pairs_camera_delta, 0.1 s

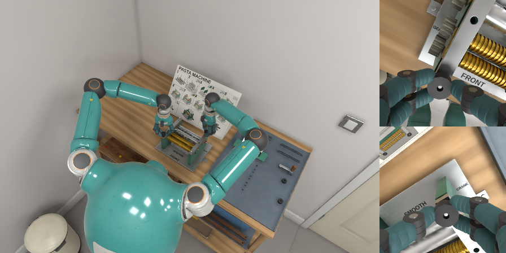R 90 22 1409, -6 62 78, 44 72 -54, 13, tips 0 -14 145, 12 15 146, -12 17 147. L -134 35 1379, -7 63 78, 98 18 -6, 14, tips 0 15 144, 12 -16 146, -12 -16 146. Base. Camera 1249, 6 -63 -78

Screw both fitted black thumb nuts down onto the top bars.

R: position x=+0 y=-1 z=+0 rotation rx=-1.6 ry=+17.8 rz=+22.2 grip=-13 thumb thumb_x=+0 thumb_y=+24 thumb_z=-12 index index_x=+0 index_y=-17 index_z=-7 middle middle_x=+0 middle_y=-21 middle_z=-9 | L: position x=+0 y=+2 z=-1 rotation rx=-2.0 ry=+18.1 rz=+21.9 grip=-14 thumb thumb_x=+0 thumb_y=-23 thumb_z=-12 index index_x=+0 index_y=+20 index_z=-9 middle middle_x=+0 middle_y=+20 middle_z=-8 | base forward=+0 left=+0 turn_left=+0.0
